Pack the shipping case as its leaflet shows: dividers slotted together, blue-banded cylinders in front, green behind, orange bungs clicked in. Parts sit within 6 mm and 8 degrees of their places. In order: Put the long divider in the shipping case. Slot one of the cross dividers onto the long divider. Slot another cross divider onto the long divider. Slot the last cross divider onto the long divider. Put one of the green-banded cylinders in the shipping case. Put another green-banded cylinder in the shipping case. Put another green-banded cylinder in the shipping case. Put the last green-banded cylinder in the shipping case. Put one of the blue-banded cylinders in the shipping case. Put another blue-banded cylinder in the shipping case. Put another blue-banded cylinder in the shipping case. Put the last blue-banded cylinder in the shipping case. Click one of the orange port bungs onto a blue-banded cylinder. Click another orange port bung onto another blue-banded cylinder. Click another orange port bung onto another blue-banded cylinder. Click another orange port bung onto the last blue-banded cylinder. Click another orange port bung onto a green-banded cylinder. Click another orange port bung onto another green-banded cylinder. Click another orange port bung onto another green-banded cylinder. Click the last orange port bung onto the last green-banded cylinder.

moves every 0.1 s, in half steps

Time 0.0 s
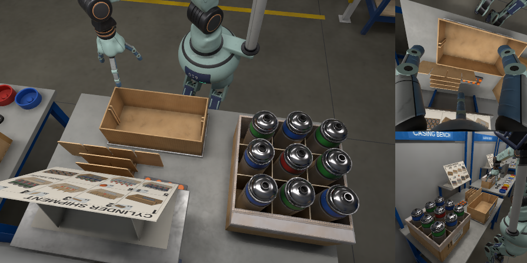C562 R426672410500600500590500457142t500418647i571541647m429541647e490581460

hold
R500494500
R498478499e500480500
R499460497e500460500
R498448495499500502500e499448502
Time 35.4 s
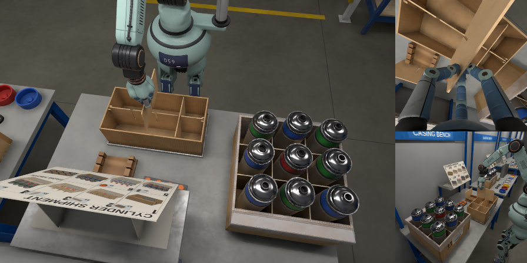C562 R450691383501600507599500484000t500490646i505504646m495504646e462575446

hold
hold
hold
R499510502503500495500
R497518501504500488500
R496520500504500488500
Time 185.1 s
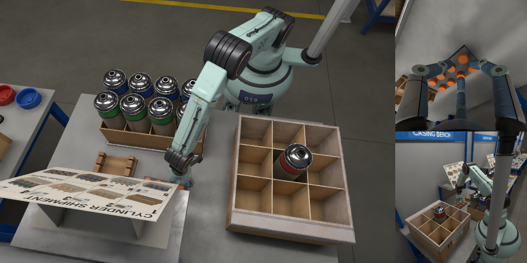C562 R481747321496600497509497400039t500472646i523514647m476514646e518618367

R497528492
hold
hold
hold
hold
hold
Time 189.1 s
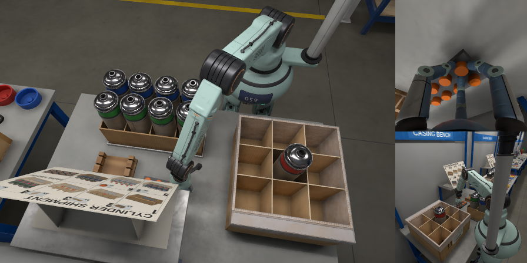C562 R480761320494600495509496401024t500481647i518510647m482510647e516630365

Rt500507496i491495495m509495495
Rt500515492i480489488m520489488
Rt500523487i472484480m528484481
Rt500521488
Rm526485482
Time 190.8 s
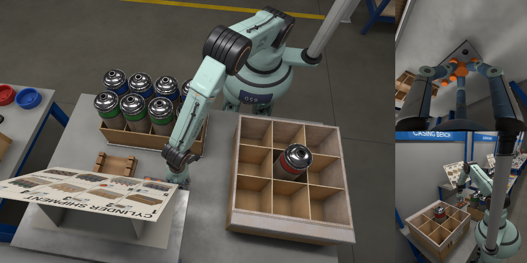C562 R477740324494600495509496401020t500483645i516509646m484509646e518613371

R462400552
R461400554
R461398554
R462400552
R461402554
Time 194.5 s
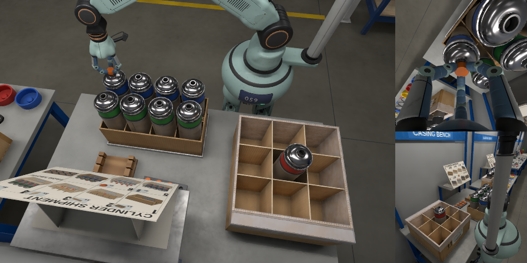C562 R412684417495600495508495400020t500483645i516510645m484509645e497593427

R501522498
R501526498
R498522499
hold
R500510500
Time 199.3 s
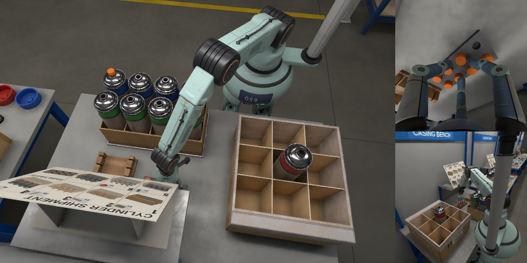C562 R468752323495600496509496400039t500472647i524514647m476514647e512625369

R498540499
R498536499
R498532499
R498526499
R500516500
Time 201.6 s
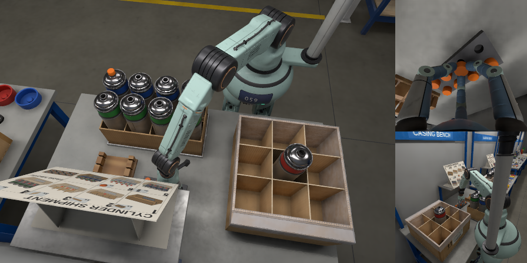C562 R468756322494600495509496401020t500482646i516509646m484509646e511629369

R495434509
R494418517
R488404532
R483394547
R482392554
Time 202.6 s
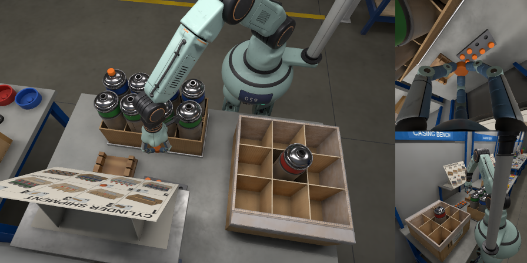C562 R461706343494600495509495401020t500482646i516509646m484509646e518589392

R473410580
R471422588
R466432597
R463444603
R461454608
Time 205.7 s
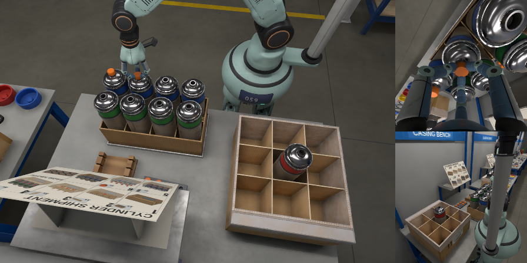C562 R439685413494600496508496400020t500483645i516509645m485509645e515576425

R498510499
R498502499
R500502500
R500502500i473485482
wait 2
Rt500511495i486492492m514492492
R498500499t500499500i500499500m501500500
R498498499t500498500i502501500m498501500
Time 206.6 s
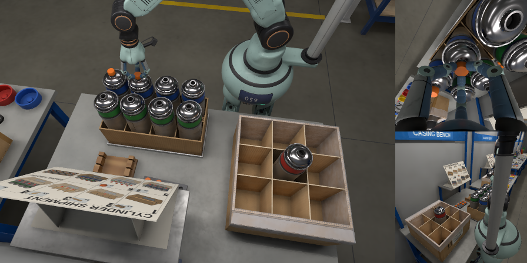C562 R439685413495600496508496400022t500482646i517509646m484510646e515576425

R500496500t500496500i503502500m497502500
R500480496t500493500i505504500m494503500
R502460487t500492500i506504500m493503500
R508444462t500494501i504503501
R514440433m497501501
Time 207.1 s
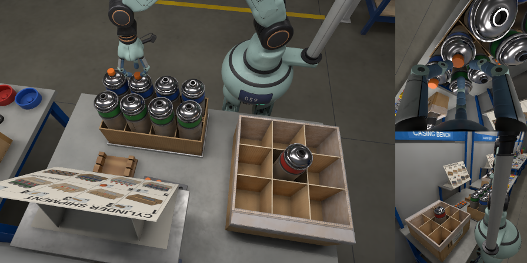C562 R440679410495600496508496400036t500474646i523513646m478513646e519574424

R518462408
R521490389
R521520383
R520540387
R521550389
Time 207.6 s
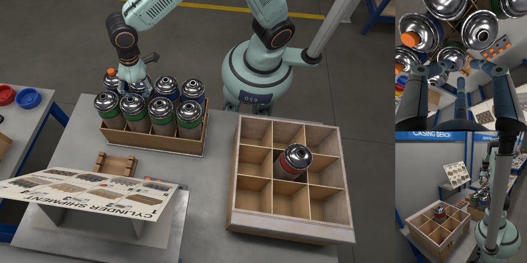C562 R445676380495600497508497400040t500472647i524514647m476514647e520576413

R523552388
R521550389
R522554390
R519562397
R517574405
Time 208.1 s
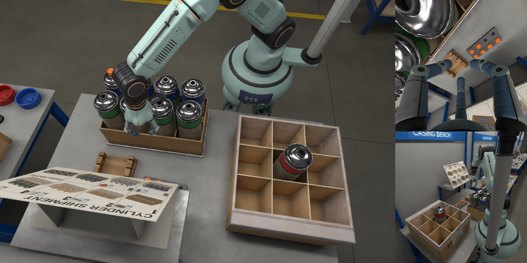C562 R451691351495600497508497400040t500472647i524514647m476514647e516587397

R515588418
R514598433
R511610447
R507616461
R505620469
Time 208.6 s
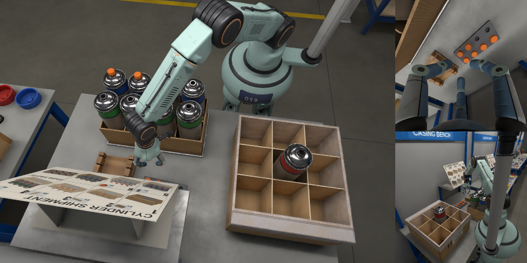C562 R455718333496600497508497400040t500472647i524514647m476514647e510605382

R505620473
R504612475
R505602478
R504580484
R501556489
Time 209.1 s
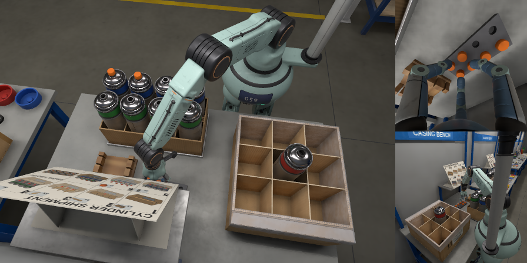C562 R456746326496600497508497400040t500472647i524514647m476514647e506627374

R498526495
R500510500499498502500
hold
hold
hold
hold
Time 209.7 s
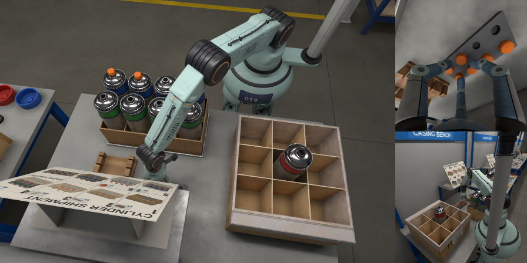C562 R456750326495600496509496400040t500472647i524514647m476514647e506629373

hold
hold
R500518500
R498534499
R499538497
R499534497
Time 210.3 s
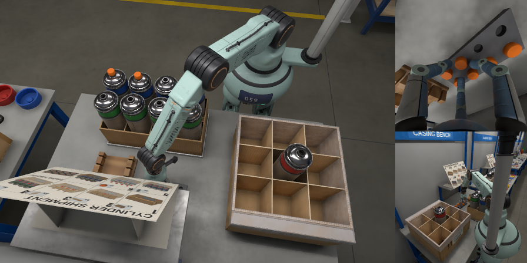C562 R456756325495600496509496400040t500472647i524514647m476514647e505634372

R498532499
R498526499
R500516500
hold
hold
Rt500506500i495497500m506497500
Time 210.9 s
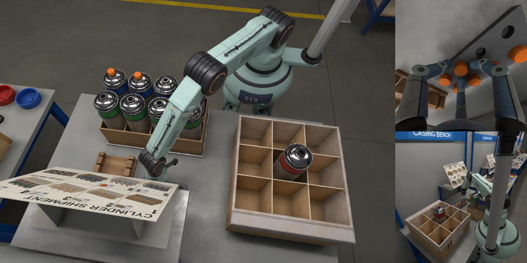C562 R456761325495600496509496400040t500472647i524514647m476514647e504639371

Rt500512500i490494500m511494500
Rt500512500i489494500m511494500
Rt500503499i496497498m505497498
Rt500509495i487492492m513493492
Rt500518490i477487485m523487484
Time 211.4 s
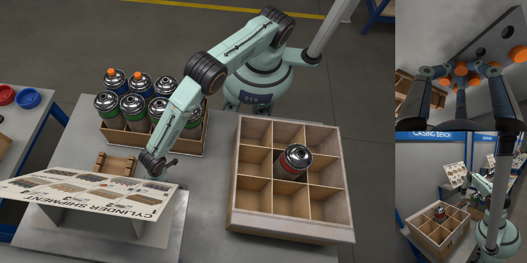C562 R456761325495600496509496400023t500480646i517509646m484509646e504639372

Rt500522488i473485482m527485482
Rt500522488i473485482m526485482
hold
Rm526485482
hold
R500498500
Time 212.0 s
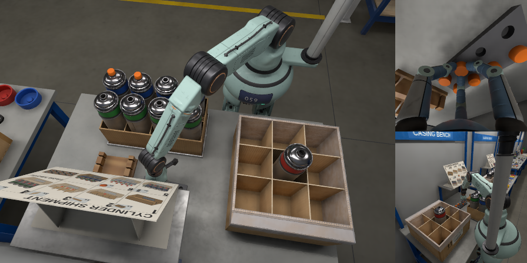C562 R456761325495600496509496400020t500482646i516509646m485508646e504639372

R500488500
R500474500
R498458499
R499448502
R502430510
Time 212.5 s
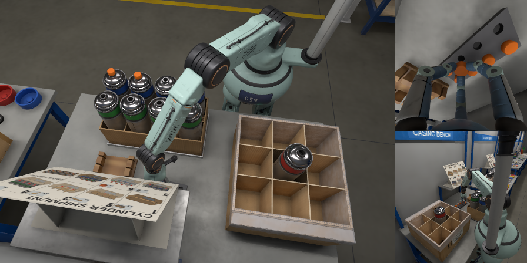C562 R456751325494600496509496400020t500482646i516509646m485508646e505632372

R503410521
R504394536
R505386547
R504384554
R506382555
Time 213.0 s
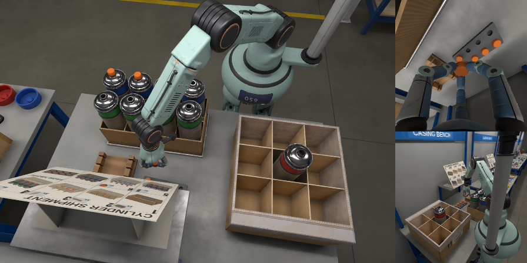C562 R457721337494600495509496401020t500482646i516509646m485508646e510606382

R506386555
R505386556
R508390564
R508396572
R509404583
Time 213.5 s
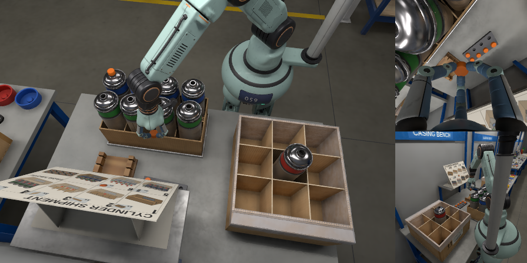C562 R459691354494600495509496401020t500482646i516509646m484508646e520583398

R510414595
R510426604
R511438611
R513456616
R512470621
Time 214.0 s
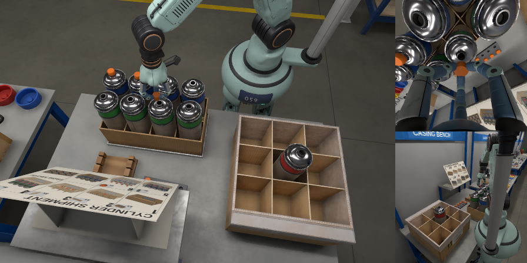C562 R462675384494600495509495401020t500482646i516509646m484508646e533569416

R512488618501502498500
R512504609
R509510588
R507510557
R503506529i473484481m526486483
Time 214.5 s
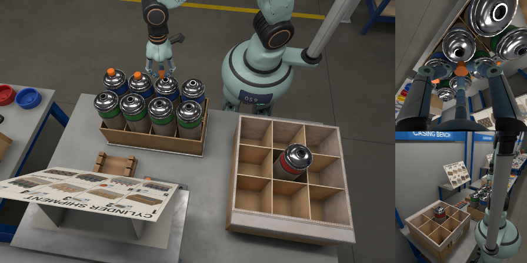C562 R465676407495600495508495400020t500482646i516509646m484508646e538565426

R500502509
hold
hold
hold
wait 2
R506514505503500499500
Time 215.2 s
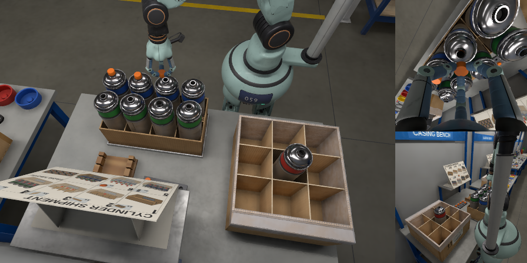C562 R465676407495600496508496400020t500482646i516509646m484508646e538565426

R511526510504500497500
R509528509504500497500
R505524507
R504522502
R500520500
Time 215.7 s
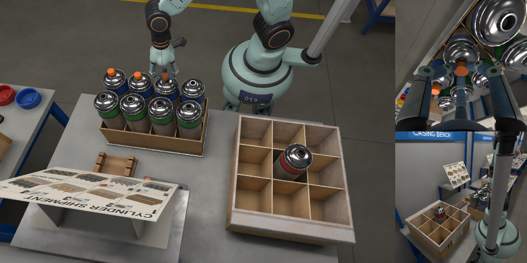C562 R467683409496600498508498400020t500482645i516509646m484509646e536566425

R500520500
R500522500
R500524500
R500526500
R500520500i473484482m527485482
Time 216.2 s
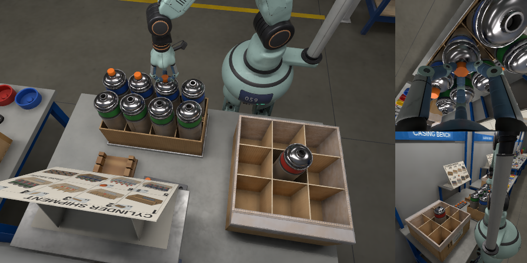C562 R467685409496600498508498400020t500483645i516510645m484509645e534566424

hold
R500510500
R500502500
R500502500
R500502500
hold
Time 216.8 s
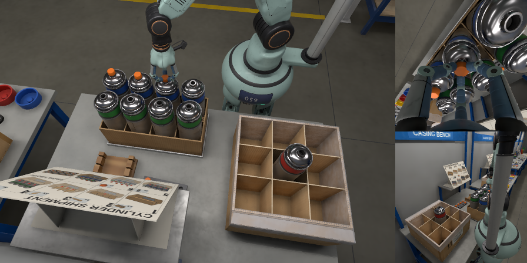C562 R467685409496600498508498400021t500482645i516510646m484509646e534566424

hold
Rt500511495i485491492m515492492
R500500500t500501500i499500500m501500500
Rt500498500i502501500m498501500
R500496500t500496500i503502500m497502500
R499480497t500493500i506503500m494504500
R497462489t500492500i506503500m493504500
R490446463t500495501m495503501
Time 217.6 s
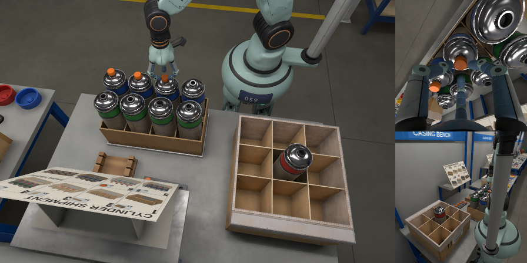C562 R466679407496600498508498400036t500474646i523513646m477513646e536566425

R483440437501500498500
R476460411
R469492397t500499500
R467522389
R468542392500500500500
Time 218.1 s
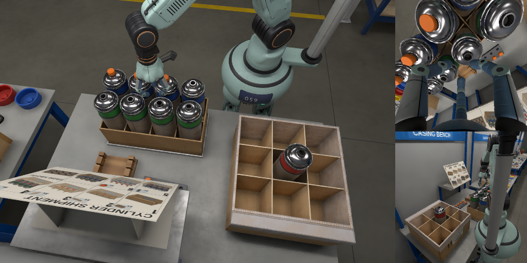C562 R459675381497600499508499400040t500472647i524514646m476514647e531570416

R469552394
R469554394498500499500
R470554395
R471558398
R471568402500500500500
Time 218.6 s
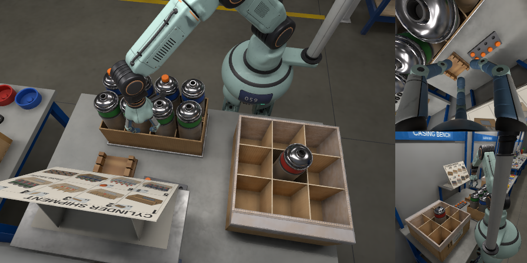C562 R451690353498600500508500400040t500472646i524514646m476514647e517585399

R473578412
R477592426
R481604436498498499500
R484612452
R487618464
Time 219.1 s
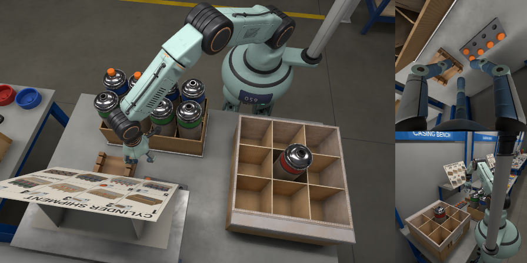C562 R446716335500600501509501400040t500472646i524514646m476514647e506610384

R489618472
R492620476
R494614477500500500500
R493604478
R494580486
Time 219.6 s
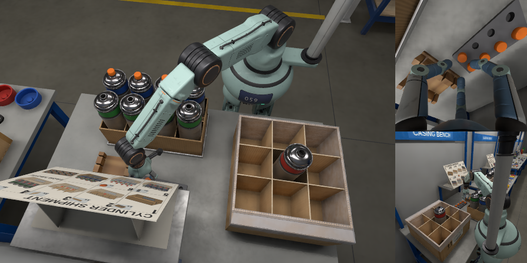C562 R444743329500600501509501400040t500472646i524514646m476514647e500635377

R495554493
R497528496
hold
hold
hold
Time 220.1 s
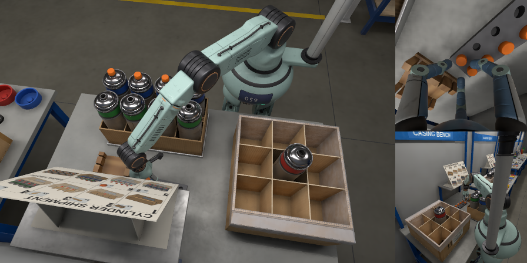C562 R444750328500600500509500400040t500472646i524514646m476514647e500642376

hold
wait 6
R498518499
R499534497
R499538497
R501534498
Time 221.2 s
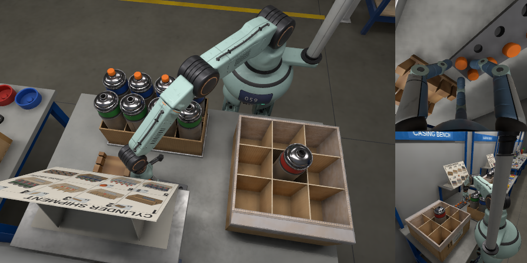C562 R443756328500600501509501400040t500472646i524514646m476514647e499648376

R500530500
R500524500
R500514500
hold
R500500500
hold
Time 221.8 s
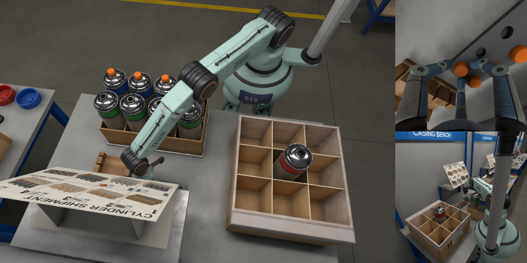C562 R443761328500600500509500400040t500472646i524514646m476514647e499652375

Rt500506500i496498501m506497500
Rt500512500i491495501m511494500
Rt500512500i490494500m511494499
Rt500505500i491494500m505497500
Ri498499499m502498499
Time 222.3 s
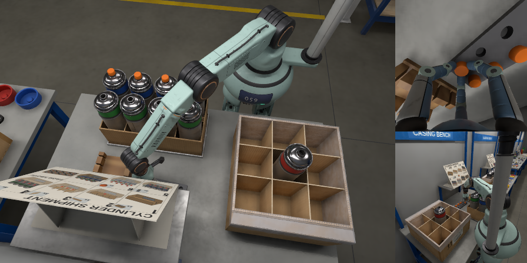C562 R443761328500600500509500400024t500481647i518511648m483510648e499652375

Rt500509495i487493493m513492493
Rt500518490i478487485m523487485
Rt500523487i473484481m528485480
Ri473484481m529484480
Rt500522488i473483481
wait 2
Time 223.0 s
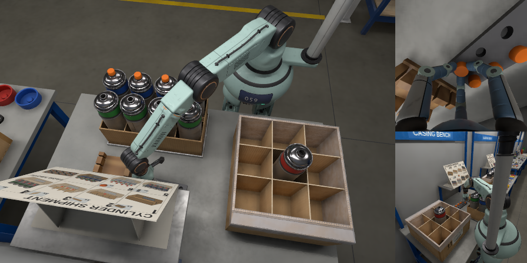C562 R443761328500600500509500400020t500482646i516510646m484508646e499652375

R500488500
R500474500
R500462500
R502456501
R504438506
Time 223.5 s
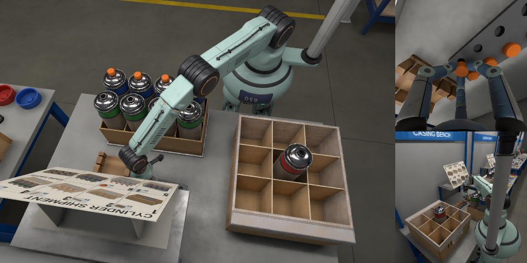C562 R443754328500600500509500400020t500482646i516510646m484508646e499645376

R509420513
R516404526
R523396539
R526394545
R530390547
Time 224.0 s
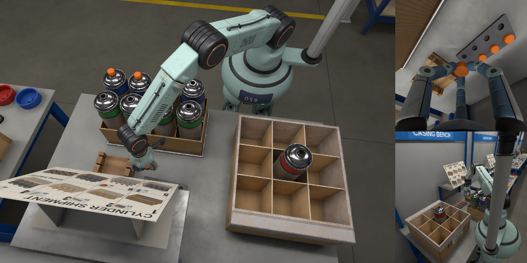C562 R448728336499600500509500400020t500482646i516510646m484508646e504616381

R529392544
R529392544i473483480m529486480
R533396550
R535398558
R542410567
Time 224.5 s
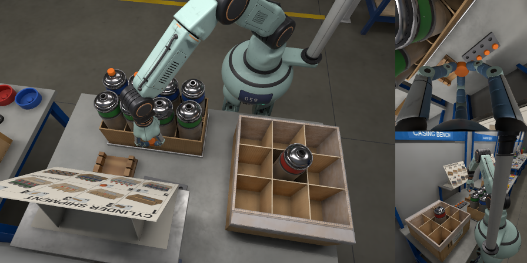C562 R457699349499600500509500400020t500483646i517510646m485509646e516590393

R549420572
R553428581
R555440586
R558450593
R562460594
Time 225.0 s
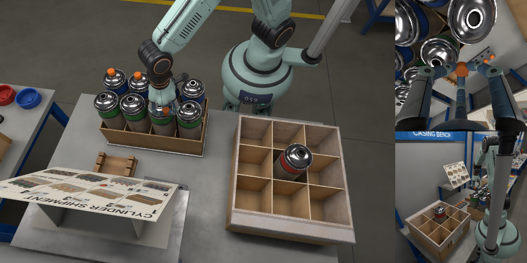C562 R470683369499600500509500400020t500483646i517510646m485509646e533571410

R565470598
R565478598501502498500
R562486594
R555492586
R541498566
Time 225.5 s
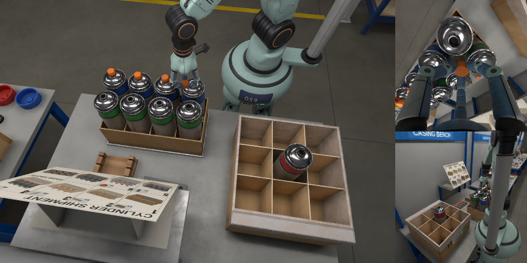C562 R489676397499600499508499400020t500483646i517510646m485509646e552561426

R527500543
R515500523
hold
hold
hold
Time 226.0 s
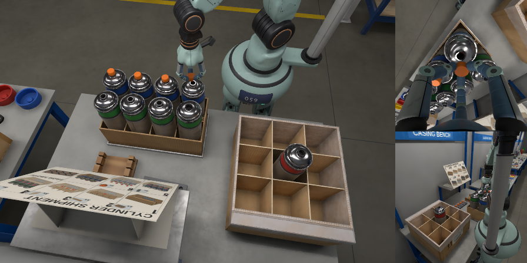C562 R493676403500600500508500400020t500483646i517510646m485509646e556560428

R500500500501500498500
hold
hold
R504514506
R510526512499500502500
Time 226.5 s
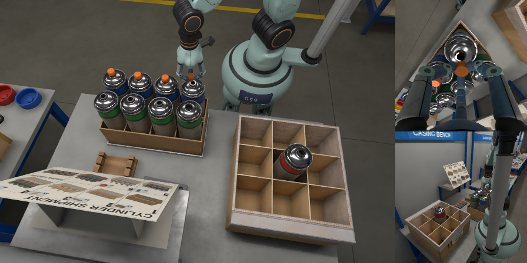C562 R493677403500600500508500400020t500483646i517510646m485509646e555560428

R508528511
R504522506
R501520503
R500520500
R500520500
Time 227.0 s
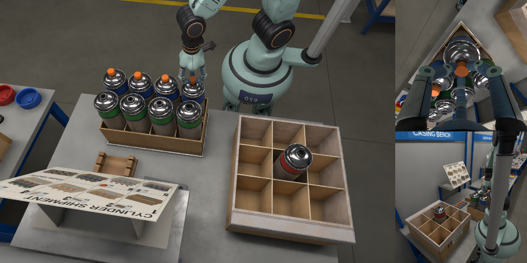C562 R494683405500600500508500400020t500483646i517510646m485509646e553561427

R500522500
R500524500
R500524500m528485482
R500520500i472484481m528484481
R500518500
R500510500
